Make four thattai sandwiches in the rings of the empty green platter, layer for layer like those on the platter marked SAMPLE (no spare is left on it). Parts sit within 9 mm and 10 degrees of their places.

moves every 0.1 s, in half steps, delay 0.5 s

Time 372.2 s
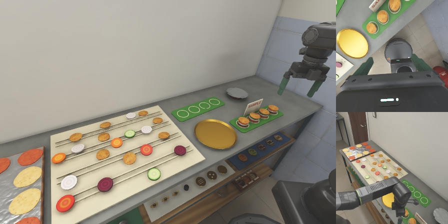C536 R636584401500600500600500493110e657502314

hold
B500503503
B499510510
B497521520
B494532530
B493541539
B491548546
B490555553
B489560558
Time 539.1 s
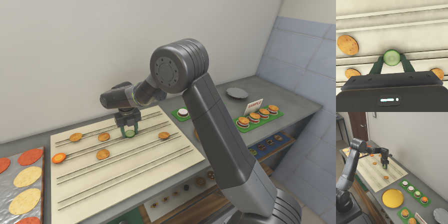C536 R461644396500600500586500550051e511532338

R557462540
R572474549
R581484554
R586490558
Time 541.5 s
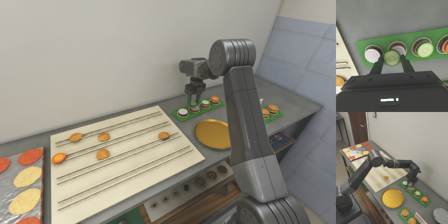C536 R545636455500600500586500550050e550538371

hold
hold
hold
R497498496
R495498497
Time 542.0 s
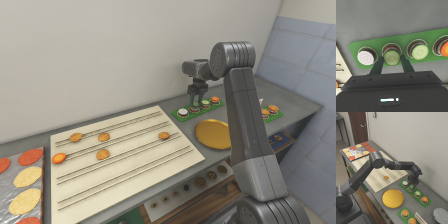C536 R547637456500600500586500550050e551539372

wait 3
R502508498
R501518496
R501518496
R500512498500500500514
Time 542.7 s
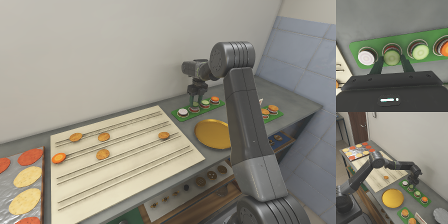C536 R546637456500600500586500550050e551539372

hold
hold
hold
hold
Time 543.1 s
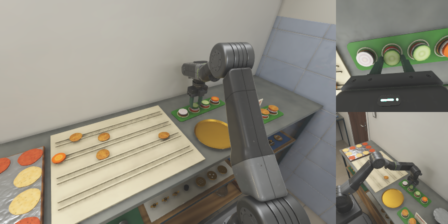C536 R547640456500600500586500550050e550540373

hold
hold
hold
R499490496
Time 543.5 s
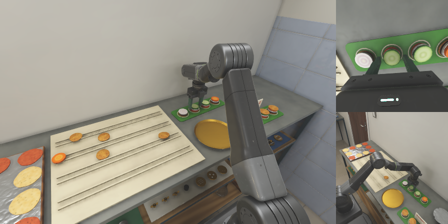C536 R546641456500600500586500550064e550541373

R497480494
R484468488
R468460479
R446464462
R427474449
R414484444
R412490443
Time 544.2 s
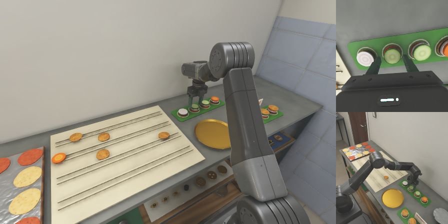C536 R545638455500600500586500550064e550539372

R414496440
R414496440
R414498442
R412498443
